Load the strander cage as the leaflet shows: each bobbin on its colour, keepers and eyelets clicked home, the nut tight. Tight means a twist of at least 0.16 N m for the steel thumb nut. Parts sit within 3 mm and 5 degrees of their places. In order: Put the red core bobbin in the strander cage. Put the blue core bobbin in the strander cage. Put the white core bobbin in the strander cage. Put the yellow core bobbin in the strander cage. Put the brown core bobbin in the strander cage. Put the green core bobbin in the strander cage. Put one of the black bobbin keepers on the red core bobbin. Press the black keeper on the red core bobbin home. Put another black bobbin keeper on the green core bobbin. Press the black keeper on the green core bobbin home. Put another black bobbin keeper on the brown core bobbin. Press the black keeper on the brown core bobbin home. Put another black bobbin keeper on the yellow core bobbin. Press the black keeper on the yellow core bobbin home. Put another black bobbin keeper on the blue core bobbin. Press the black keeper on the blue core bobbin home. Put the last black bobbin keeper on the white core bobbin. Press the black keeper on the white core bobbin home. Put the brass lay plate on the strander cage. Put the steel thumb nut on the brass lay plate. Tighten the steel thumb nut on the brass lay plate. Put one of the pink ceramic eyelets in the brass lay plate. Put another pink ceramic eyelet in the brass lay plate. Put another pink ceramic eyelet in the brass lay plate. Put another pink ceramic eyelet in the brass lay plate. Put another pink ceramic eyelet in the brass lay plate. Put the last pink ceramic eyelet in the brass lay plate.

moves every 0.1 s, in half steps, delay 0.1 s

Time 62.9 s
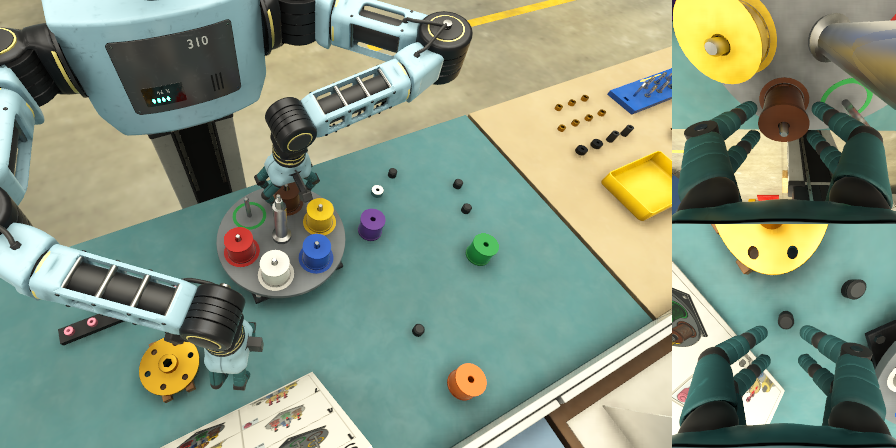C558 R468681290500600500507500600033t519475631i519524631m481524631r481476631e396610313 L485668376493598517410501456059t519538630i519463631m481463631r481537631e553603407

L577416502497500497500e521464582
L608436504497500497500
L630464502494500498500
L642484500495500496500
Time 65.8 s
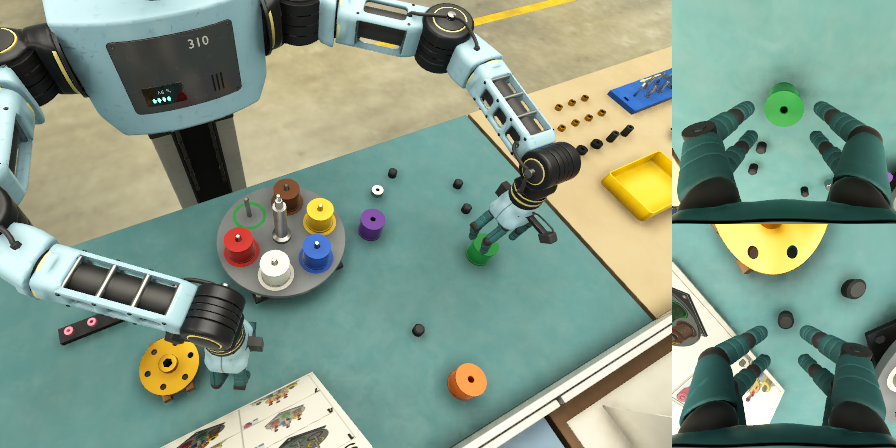C558 R468681290500600500507500600033t519475631i519524631m481524631r481476631e396610313 L594673352500600500410500456061t519539631i519461631m481461631r481539631e556606419

L497556501
L497548503
L497534501t500494500i500506500m500506500r500494500
L497520501t500488500i500512500m500512500r500488500
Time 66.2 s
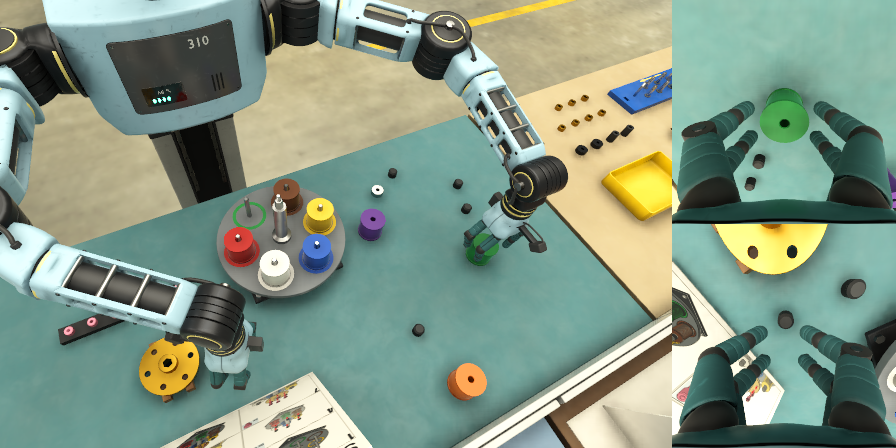C558 R468681290500600500507500600033t519475631i519524631m481524631r481476631e396610313 L594682352501600500410501456061t519539631i519461631m481461631r481539631e556609417

L497510501t500488500i500512500m500512500r500488500
Li500508500
L497498503t500493498i500511498m500511498r500489498
L497486503t500485495i500522493m500523493r500477493
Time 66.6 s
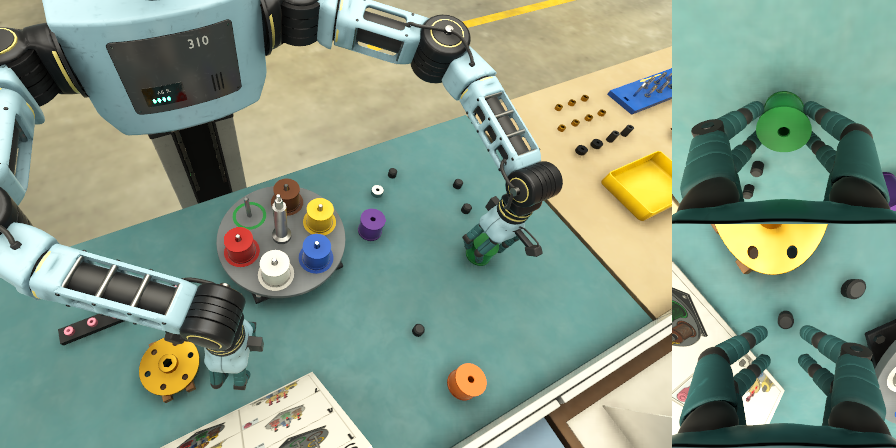C558 R468681290500600500507500600033t519475631i519524631m481524631r481476631e396610313 L594684352501600500410501457040t519528631i519472631m481471631r481529631e556611417

L497472501t500477491i500534485m500535485r500466485
L497452501m500535485
L496444500t499480493r500468486
L496452500
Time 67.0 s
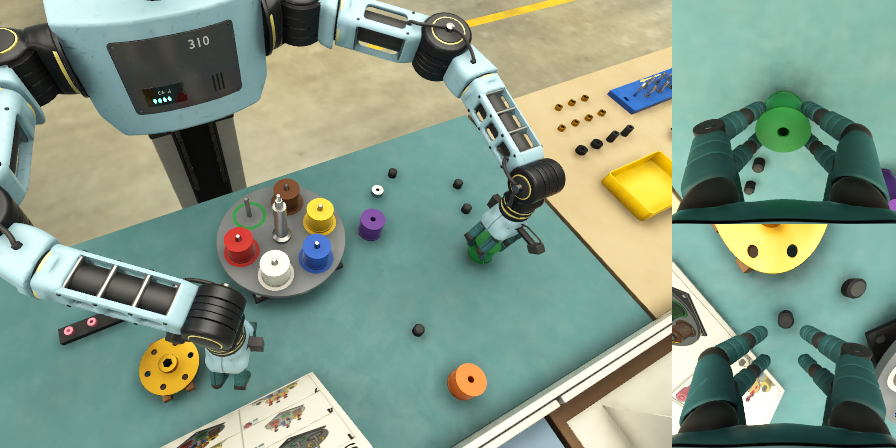C558 R468681290500600500507500600033t519475631i519524631m481524631r481476631e396610313 L594682352501600500410501457035t520525630i519474631m481473631r481526630e556609418

hold
hold
hold
hold
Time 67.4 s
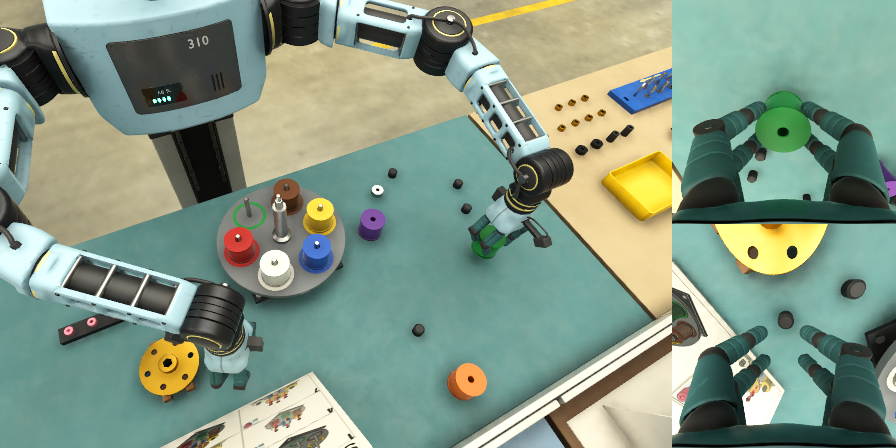C558 R468681290500600500507500600033t519475631i519524631m481524631r481476631e396610313 L594676352501600500410501456035t519525630i519474630m481473631r481526630e556608419

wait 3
L495494502
hold
L495494502
hold
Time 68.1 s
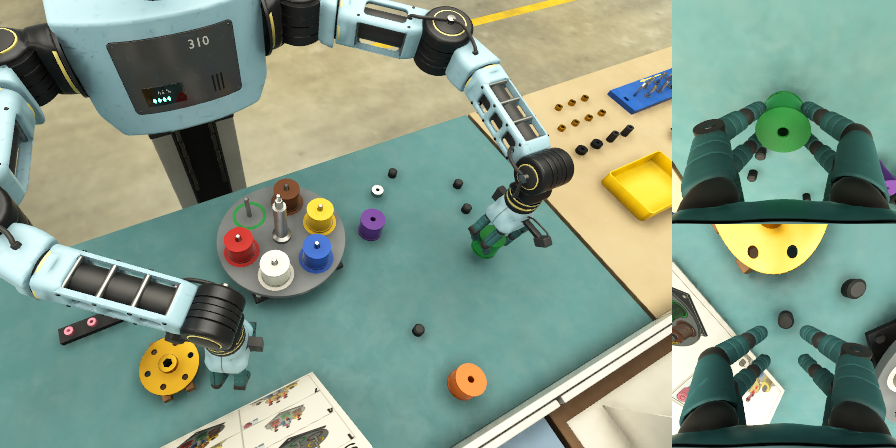C558 R468681290500600500507500600033t519475631i519524631m481524631r481476631e396610313 L594676352501600500410501457035t519525630i519474630m481473631r481526630e556608419

hold
L476488506
L454478508
L421466514
Re504504501 L394456518e505478552
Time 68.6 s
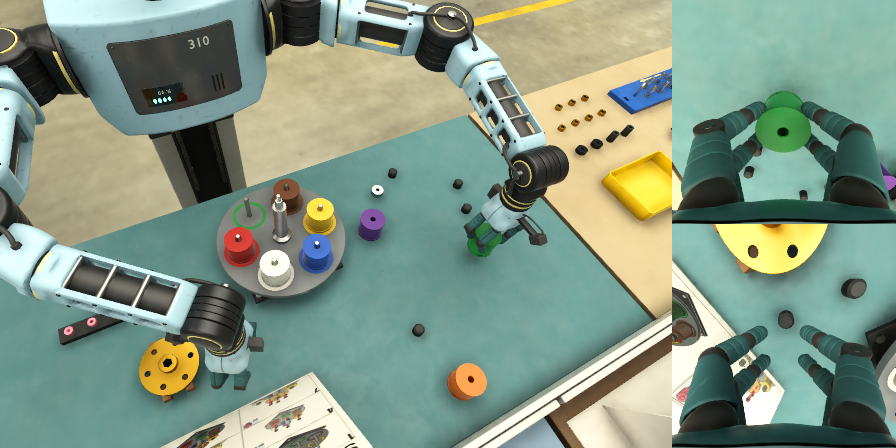C558 R468681290500600500507500600033t519475631i519524631m481524631r481476631e396610313 L590674353501600500410501457035t519525630i519474630m481473631r481526630e557607421

L373448521
L362446523
L357446525
L356444527
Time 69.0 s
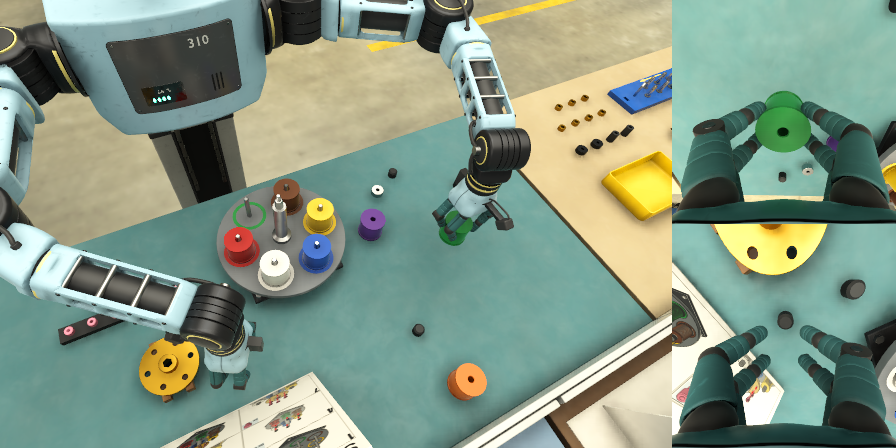C558 R468681290500600500507500600033t519475631i519524631m481524631r481476631e396611313 L571667356502600499410501457035t519525630i519474630m481473631r481526630e557604431

L356442531
L359440535
L360438537
L362438540503500503500
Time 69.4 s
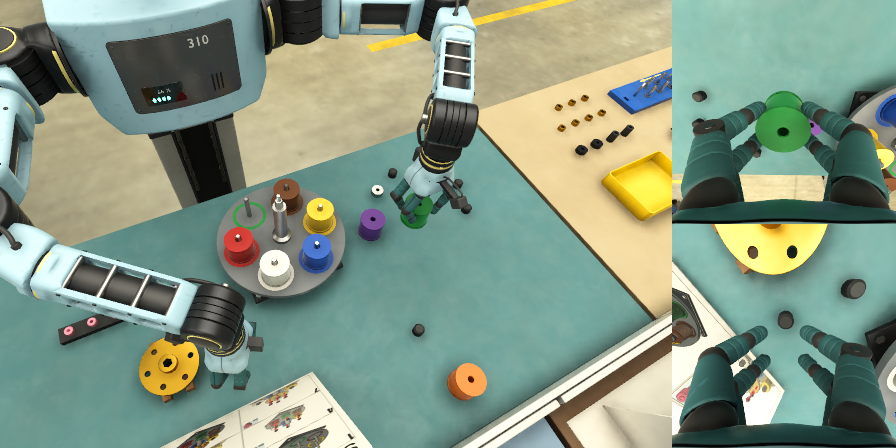C558 R468681290500600500507500600033t519475631i519524631m481524631r481476631e396611313 L549658360502600499410501457035t519525630i519474630m481473631r481526630e557602437

L363438542
L365440543
L362444540e499472470
L359450535e498464452
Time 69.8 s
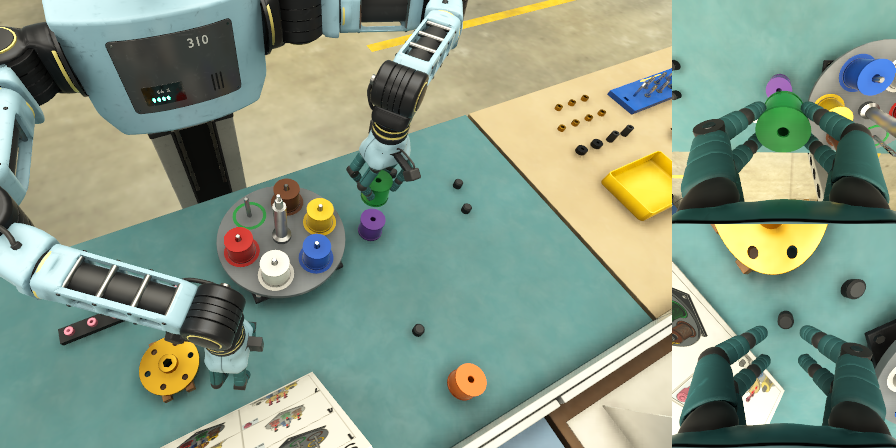C558 R468681290500600500507500600033t519475631i519524631m481524631r481476631e396611313 L527648367501600499410501456035t519525630i519474630m481473631r481526630e557600437

L354458526
L351468518
L348480509
L345492499
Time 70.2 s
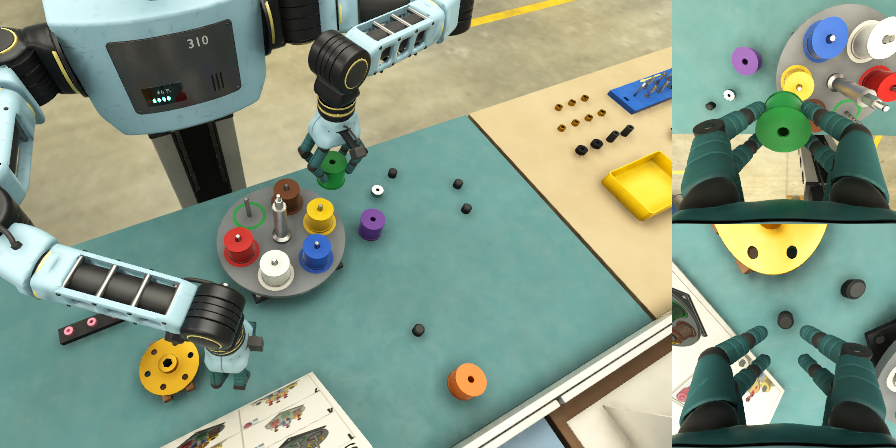C558 R468681290500600500507500600033t519475631i519524631m481524631r481476631e396611313 L504642370501600500410501457035t519525630i519474630m481473631r481526630e556595428

L347502491502498501500
L347514484e434460351
L354530483
L369544483501500503500
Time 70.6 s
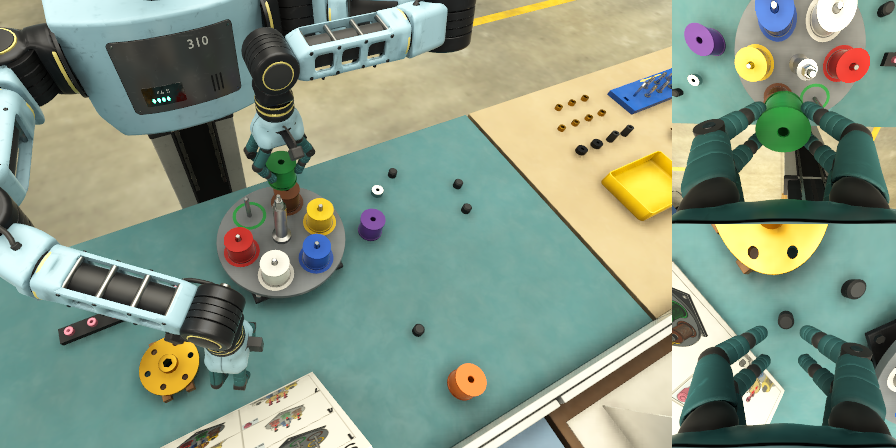C558 R468681290500600500507500600033t519475631i519524631m481524631r481476631e396611313 L481643368502600501410502456035t519525630i519474630m481473631r481526630e549588405

L401550489
L438548495
L467534497
hold
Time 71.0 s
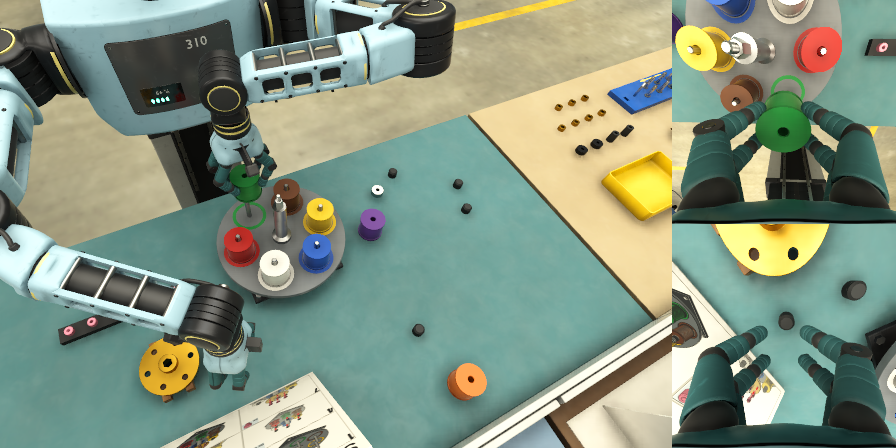C558 R468681290500600500507500600033t519475631i519524631m481524631r481476631e396611313 L466651366502600501410502456035t519525630i519474630m481473631r481526630e538587388

hold
hold
hold
hold
hold
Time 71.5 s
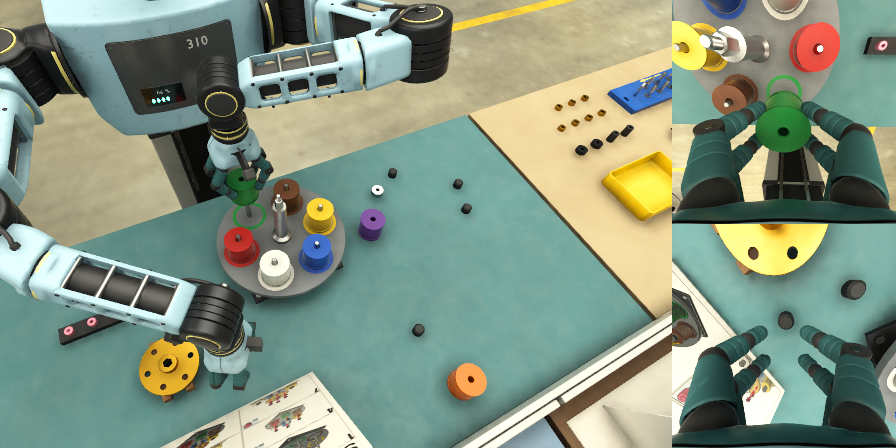C558 R468681290500600500507500600033t519475631i519524631m481524631r481476631e396611313 L465652366501600501410501456035t519525630i519474630m481473631r481526630e537588386

L501500503
Lt499481494i501533485m501535484
L501500503
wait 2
L501508503
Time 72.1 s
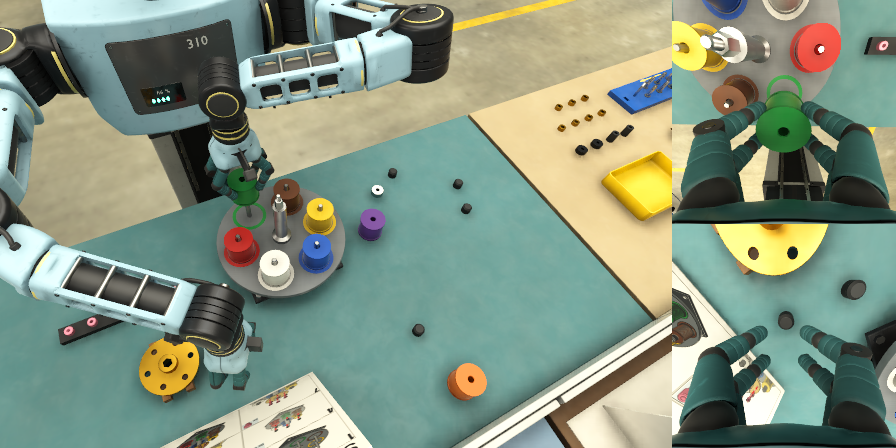C558 R468681290500600500507500600033t519475631i519524631m481524631r481476631e396611313 L465653366501600501410501456035t519525630i519474630m481473631r481526630e537588386

L500518504
L500524504
L499528504
L499538502
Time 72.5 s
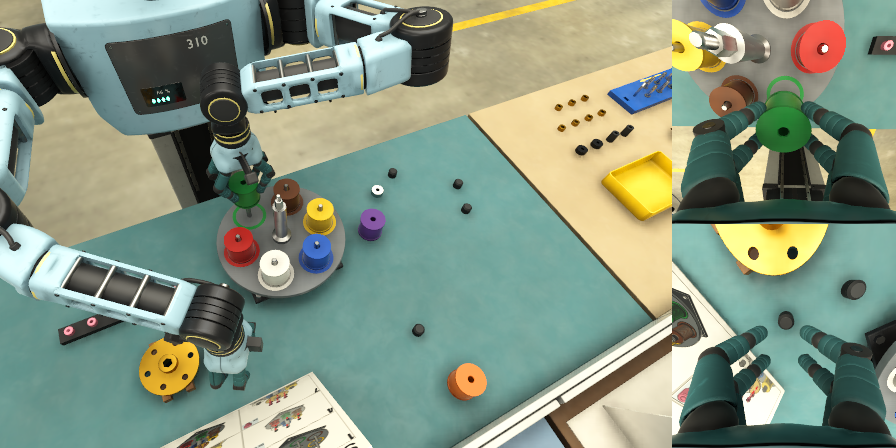C558 R468681290500600500507500600033t519475631i519524631m481524631r481476631e396611313 L465656366501600501410501456035t519525630i519474630m481473631r481526630e537589386

L499550502
L499560502
L501564503
L501556503498500499500
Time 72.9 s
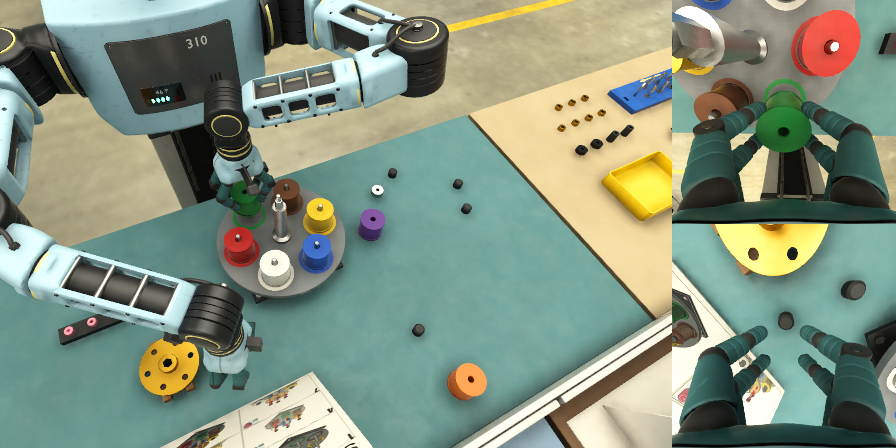C558 R468681290500600500507500600033t519475631i519524631m481524631r481476631e396611313 L465664366501600501410501456035t519525630i519474630m481473631r481526630e537593385

L501544503
L499530502
L499518502
hold
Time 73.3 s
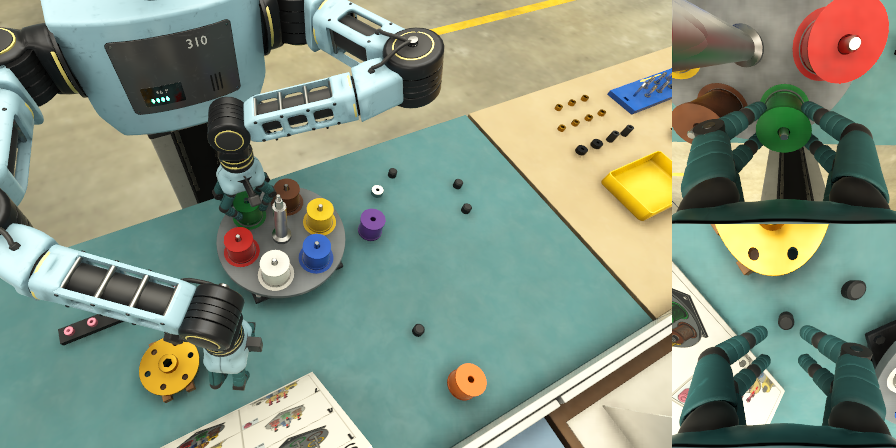C558 R468681290500600500507500600033t519475631i519524631m481524631r481476631e396611313 L465671366501600501410501456035t519525630i519474630m481473630r481526630e536597383

hold
L501500503
hold
Li501532486m501534485r501468487
hold
R501502503 Lt499485496i501525491m501526490r501475491
R502514505 Lt500495499i500509498m500509498r500491498
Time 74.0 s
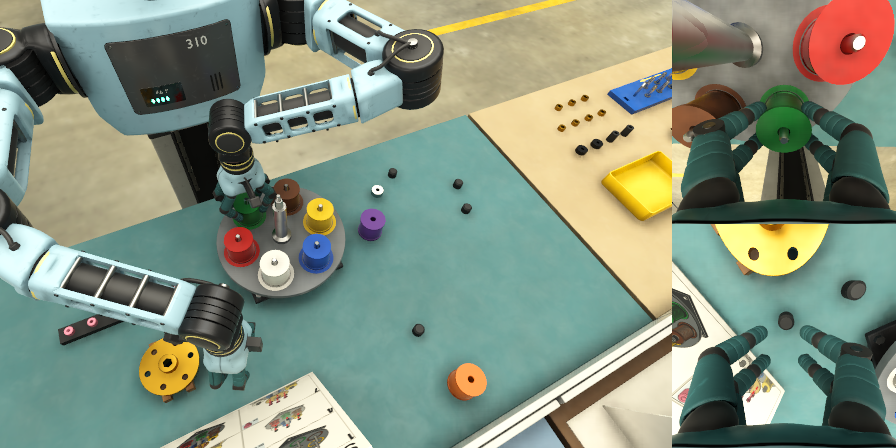C558 R468681290500600500507500600033t519475631i519524631m481524631r481476631e396611313 L465672366501600501410501456035t519525630i519474630m481474630r481526630e536598383

R504530506 Lt500501500i500499500m500499500r500501500
R504542506501500498500 Lt500503500i500497500m500497500r500503500
R502544505 L499498502t500504500i500495500m500495500r500504500
R500538504 L499492502t499510500i500490500m500490500r500509500
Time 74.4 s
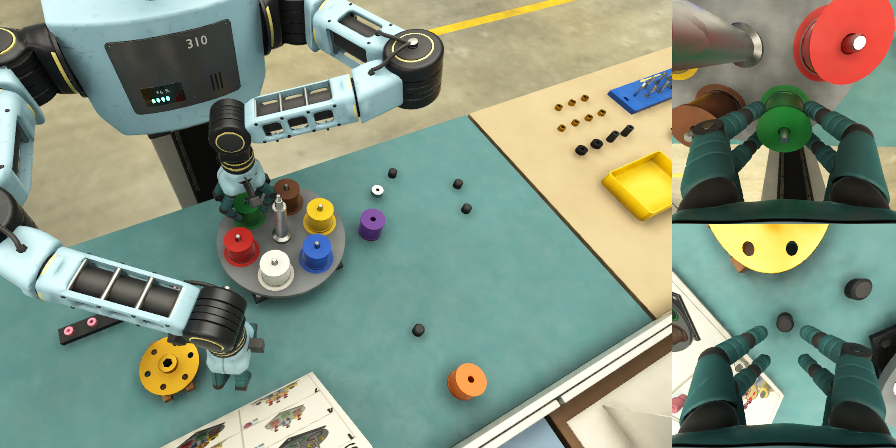C558 R468684290500600500507500600033t519475631i519524631m481524631r481476631e397613314 L465672366501600500410501456039t520528630i519472631m481472631r481529631e536598383

R499528504500500500500t500506500i500495500m500494500r500506500 L499482502t499510500m500492500r500510500
Rt500511500i500490500 L499474502t499506500i500494500r500506500
R499508502t500505500m500494500 L499468502m500498500e502476507
Rt500505500i500495500m500494500r500506500e506496500 L499468504r500500501e500478504
